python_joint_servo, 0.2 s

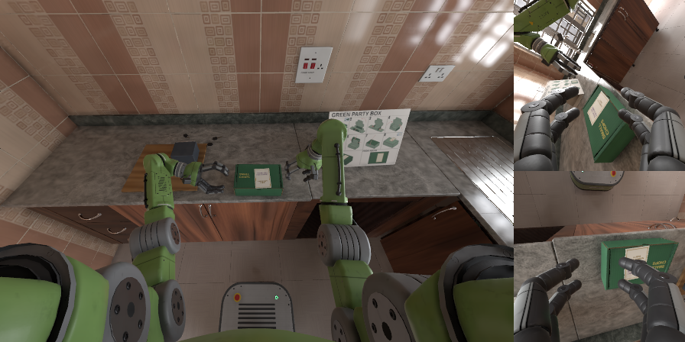R joints 3 -10 81 46 71 -145 -30, 538 -168 1059, 11 21 -97, -2 98 21, 56, tips 18 -36 147, 18 36 146, -18 36 146, -18 -36 147. L joints 22 2 62 28 138 -156 2, 506 138 1064, -8 -95 -31, -50 31 -81, 60, tips 18 38 147, 18 -38 147, -18 -38 147, -18 38 147. Torso joints 795. Base. Head 0 52. Camera 110 1 1635, 61 0 -79, 0 -100 0
right.servo_j([0.053, -0.179, 1.422, 0.809, 1.234, -2.525, -0.532])
right.gripper.move(0.056)
right.move_thumb(0.018, -0.036, 0.147)
right.move_index(0.018, 0.036, 0.146)
right.move_middle(-0.018, 0.036, 0.146)
right.move_ring(-0.018, -0.036, 0.147)
left.servo_j([0.382, 0.030, 1.077, 0.491, 2.409, -2.730, 0.029])
left.gripper.move(0.060)
left.move_thumb(0.018, 0.038, 0.147)
left.move_index(0.018, -0.038, 0.147)
left.move_middle(-0.018, -0.038, 0.147)
left.move_ring(-0.018, 0.038, 0.147)
torso.move(0.795)
base.move(0.000, 0.000, 0.000)
head.move(0.001, 0.907)

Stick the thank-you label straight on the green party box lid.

right.servo_j([0.051, -0.049, 1.321, 0.715, 1.289, -2.441, -0.560])
right.move_index(0.018, 0.035, 0.147)
left.servo_j([0.381, 0.036, 1.071, 0.490, 2.406, -2.727, 0.026])
left.move_thumb(0.018, 0.038, 0.146)
left.move_ring(-0.018, 0.038, 0.146)
head.move(0.003, 0.907)
